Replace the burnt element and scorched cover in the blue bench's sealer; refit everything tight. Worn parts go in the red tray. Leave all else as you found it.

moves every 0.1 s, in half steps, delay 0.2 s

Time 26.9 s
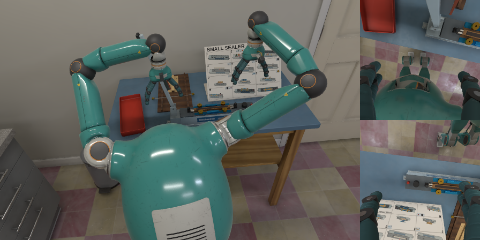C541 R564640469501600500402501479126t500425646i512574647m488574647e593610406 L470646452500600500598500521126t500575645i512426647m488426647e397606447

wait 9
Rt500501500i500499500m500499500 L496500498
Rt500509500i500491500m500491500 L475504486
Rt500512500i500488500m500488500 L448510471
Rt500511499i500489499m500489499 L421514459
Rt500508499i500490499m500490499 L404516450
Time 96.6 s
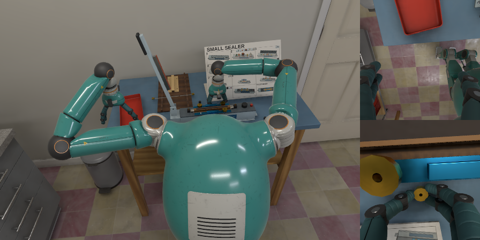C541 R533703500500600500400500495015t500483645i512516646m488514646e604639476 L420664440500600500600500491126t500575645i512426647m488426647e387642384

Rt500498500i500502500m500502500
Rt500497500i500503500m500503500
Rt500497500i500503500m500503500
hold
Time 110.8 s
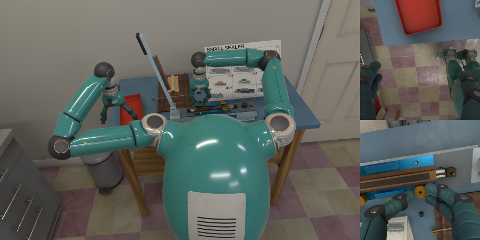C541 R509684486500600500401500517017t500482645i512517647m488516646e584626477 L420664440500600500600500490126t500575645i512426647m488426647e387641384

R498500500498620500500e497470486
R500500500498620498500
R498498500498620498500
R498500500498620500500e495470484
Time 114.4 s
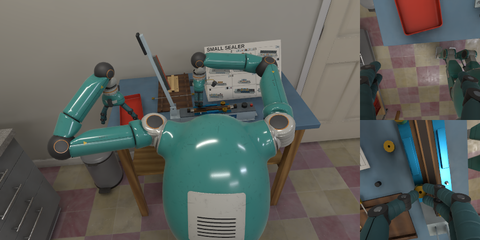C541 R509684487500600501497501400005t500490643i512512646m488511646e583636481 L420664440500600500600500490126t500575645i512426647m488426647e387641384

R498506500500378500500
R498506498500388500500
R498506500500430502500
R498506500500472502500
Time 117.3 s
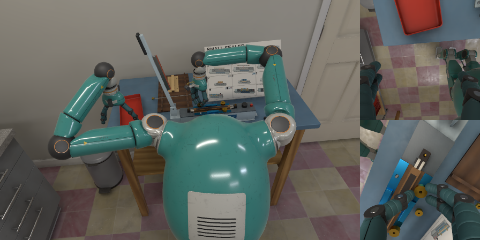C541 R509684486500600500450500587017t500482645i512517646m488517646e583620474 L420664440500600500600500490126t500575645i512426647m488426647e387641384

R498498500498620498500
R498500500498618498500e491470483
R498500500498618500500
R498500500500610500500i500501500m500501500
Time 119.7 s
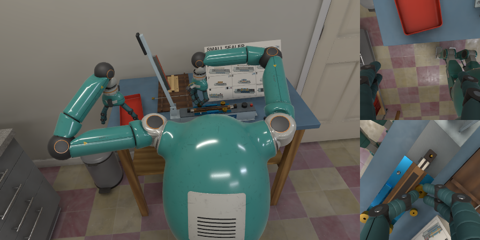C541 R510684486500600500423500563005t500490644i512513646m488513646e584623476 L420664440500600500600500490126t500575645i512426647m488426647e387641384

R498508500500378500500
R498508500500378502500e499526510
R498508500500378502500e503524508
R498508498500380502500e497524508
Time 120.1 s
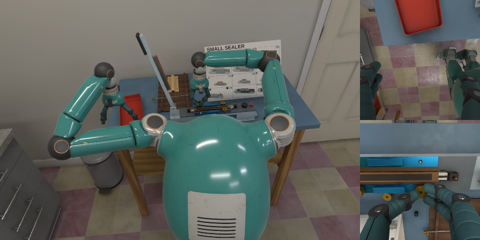C541 R509684487500600500402500479005t500490644i512513646m488512646e584628478 L420664440500600500600500491126t500575645i512426647m488426647e387642384

R498508498500380500500e499526508
R498508498500378500500e497526508
R498508498500378502500e495526508
R498508498500378502500e495528508
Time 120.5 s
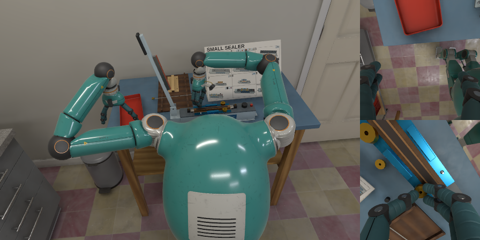C541 R509684487500600500454501411005t500490644i512513646m488512646e584632479 L420664440500600500600500490126t500575645i512426647m488426647e387642384

R498508498500378502500e497530508
R498508498500378500500e496526506
R498508498500378500500e494524506
R498508498500386500500e496520504
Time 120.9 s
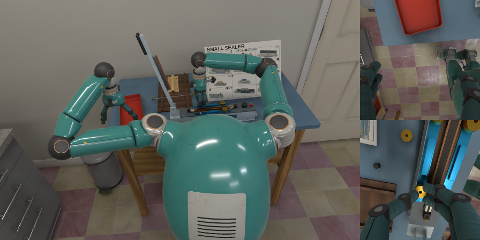C541 R509684487500600500540500408005t500490644i512512646m488512646e583637481 L420664440500600500600500490126t500575645i512426647m488426647e387641384

R498510498500428500500
R498510498500472500500
hold
R498510500498498500500
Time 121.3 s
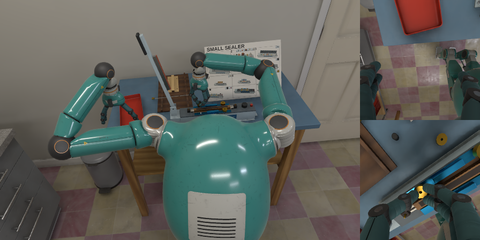C541 R509684487500600501587500451005t500490644i512512646m488512646e582640482 L420664440500600500600500490126t500575645i512426647m488426647e387642384

hold
R498508498i500494498
R498504498t500502499i500497499m500497499
R498500498498508500500t500495501i500503500m500503500
R498498500498548500500t500490502i500507501m500507501
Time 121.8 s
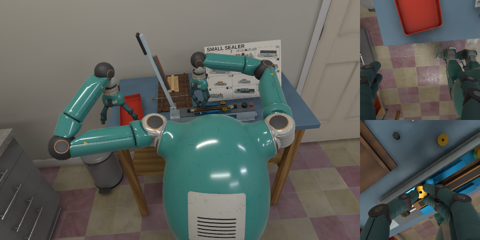C541 R509684487500600500587500452005t500490644i512513646m488512646e582640482 L420664440500600500600500490126t500575645i512426647m488426647e387642384

R500498500500592500500t500489502i500508501m500508501
R502500502500614498500t500492501i500505501m500505501e506476494
R502500500498618498500t500497500
R502498500498620500500
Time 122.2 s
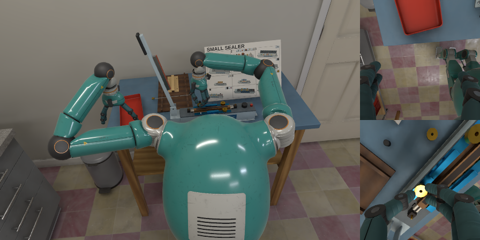C541 R508683487500600500565500424018t500482645i512518646m488518646e582639481 L420664440500600500600500491126t500575645i512426647m488426647e387642384

R502498500500620500500t500503500i500498500m500498500
R502500500500620498500t500503499i500497499m500497499e504478494
R500500500498620498500t500502500i500498500m500498500
R500500500498618500500t500503499i500497499m500497499e503474492
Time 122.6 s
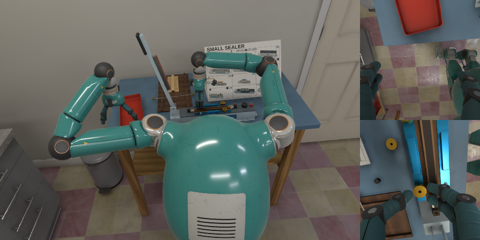C541 R509683487500600500483500402023t500479645i512519647m488519647e584635480 L420664440500600500600500491126t500575645i512426647m488426647e387642384

R502502500498620500500t500499500i500501500m500501500
R502500500498620498500t500500501i500500501m500501500
R500500498498620498500i500501501e499474490
R500498498500620498500
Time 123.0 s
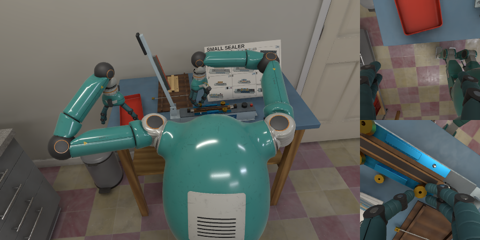C541 R509683487500600500413500452017t500482645i512517646m488517646e584630479 L420664440500600500600500490126t500575645i512426647m488426647e387641384

R500498498498618500500
R500500500498620500500e499472488
R500502500498620498500
R498500500500620498500
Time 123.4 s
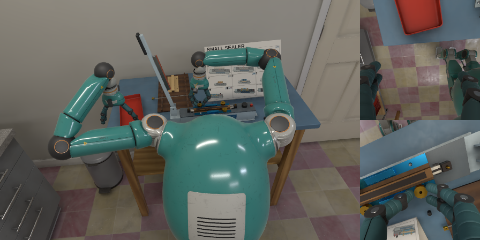C541 R509683486500600500407500537019t500482646i512518647m488518646e584625477 L420664440500600500600500491126t500575645i512426647m488426647e387642384

R498500498500620500500e497468484
R500498498498620500500
R500498500498620500500
R498500502498618500500e491470483
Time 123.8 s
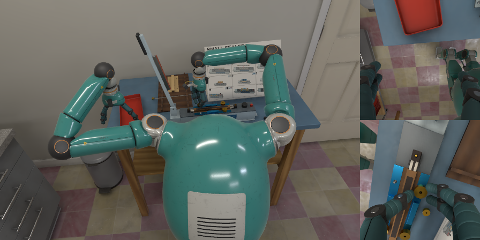C541 R509684486500600500471500596019t500482646i512518647m488518646e583618474 L420664440500600500600500490126t500575645i512426647m488426647e387642384

R498500500498618500500
R498500500498618498500
R500500500498610498500t500501499i500499499e487468481
R500504502500570500500t500505499i500496499m500498500
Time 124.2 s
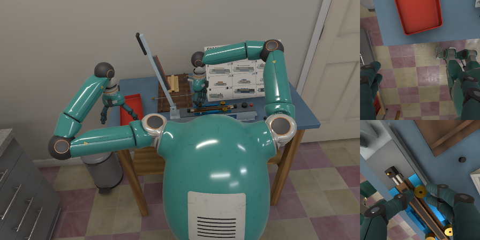C541 R509684486500600500547500588019t500482646i512518647m488518646e582612470 L420664440500600500600500490126t500575645i512426647m488426647e387642384

R500508500500526500500t500504500i500496500
R500508500t500504500i500496500m500496500
Rt500499500i500500501m500499500
Rt500503498i500498499m500498499
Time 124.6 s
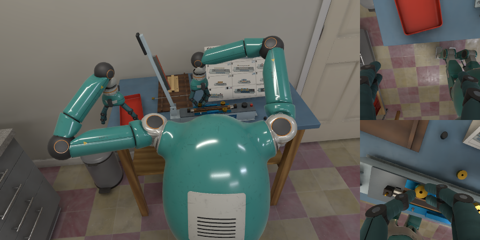C541 R509684486500600500591500542013t500485645i512515646m488516646e580607467 L420664440500600500600500490126t500575645i512426647m488426647e387641384

R500504500500490500500t500505498i500497499m500498499
R500504500500450500500i500496498m500497499
R502504498502406500500e509528517
R502504498502384500500i500497499
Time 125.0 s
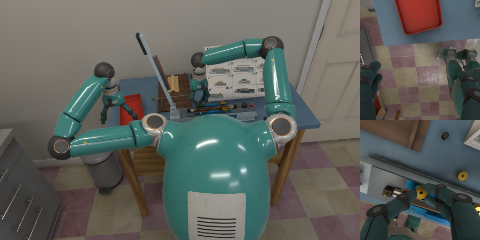C541 R509684486500600500587500548010t500487644i512514646m488514646e580608468 L420664440500600500600500490126t500575645i512426647m488426647e387641384

R502504500502378500500t500503499i500497499e511532519
R502504500500378502500t500504499i500496499m500497499
R502504500500378502500e509532517
R502504502502378500500t500505499i500495499m500496499
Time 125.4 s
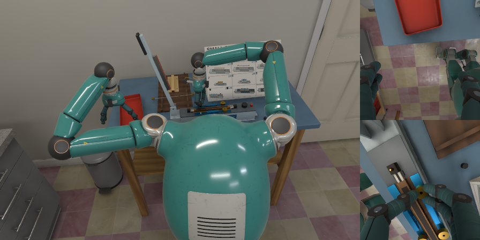C541 R509684486500600500523500597008t500488644i512513646m488514646e582614471 L420664440500600500600500491126t500575645i512426647m488426647e387642384

R500504500502378500500t500505498i500494498m500495498e503532516
R500506500502378500500
R500506500500378502500t500505498i500494498m500495498e505532514
R500506500500378502500
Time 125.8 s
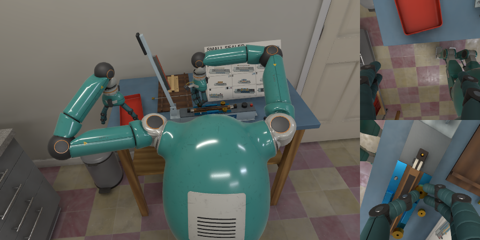C541 R510684486500600500439500579005t500491643i512513646m488513646e584620475 L420664440500600500600500490126t500575645i512426647m488426647e387641384

R498506500502380500500e503530512
R498506500502378500500e497524510
R498506500500378500500
R498506500500378502500e499528510
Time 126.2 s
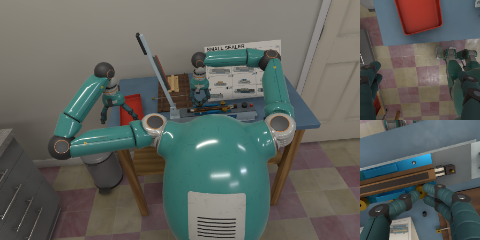C541 R510684487500600500400500502005t500491643i512513646m488513645e584626477 L420664440500600500600500491126t500575645i512426647m488426647e387642384

R498506500500378502500
R498508500500378502500e499526508
R498508498500378502500e497526508
R498508498500378502500e499528508
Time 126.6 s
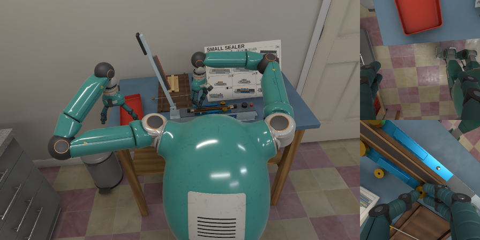C541 R509684487500600500435500424005t500491643i512512646m488513645e584631479 L420664440500600500600500490126t500575645i512426647m488426647e387641384

R498508498500378500500e494522506
R498508498500376500500e492522507
R498508498500378502500e498524506
R498508498500380502500e496524506
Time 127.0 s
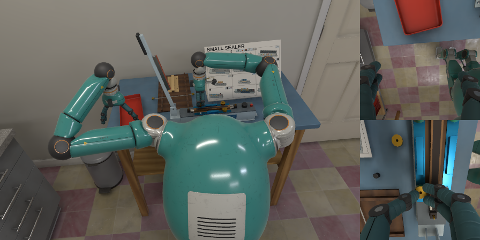C541 R509684487500600500519500402005t500490643i512512646m488513645e583636480 L420664440500600500600500491126t500575645i512426647m488426647e387642384

R498508498500386502500e494524506
R498508498500426500500
hold
hold
